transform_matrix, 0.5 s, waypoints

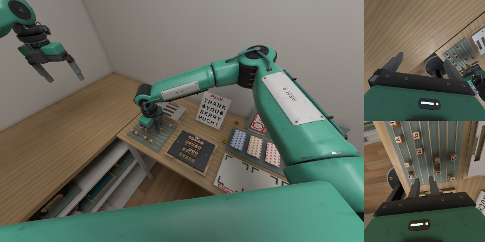R 510 82 68, -1 -1 -100, 80 -60 0, 25. L 644 413 298, 0 0 -100, 0 -100 0, 110. Camera 133 -7 562, 64 -8 -76, -12 -99 0
right matrix: 0.597 0.802 -0.010 0.510 0.802 -0.597 -0.006 0.082 -0.011 -0.004 -1.000 0.068; gripper: 0.025
left matrix: 1.000 0.000 -0.002 0.644 0.000 -1.000 -0.001 0.413 -0.002 0.001 -1.000 0.298; gripper: 0.110

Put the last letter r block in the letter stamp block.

right matrix: 0.597 0.802 0.002 0.552 0.802 -0.597 -0.006 0.139 -0.004 0.005 -1.000 0.039
left matrix: 1.000 0.000 -0.003 0.644 0.000 -1.000 -0.001 0.412 -0.003 0.001 -1.000 0.298
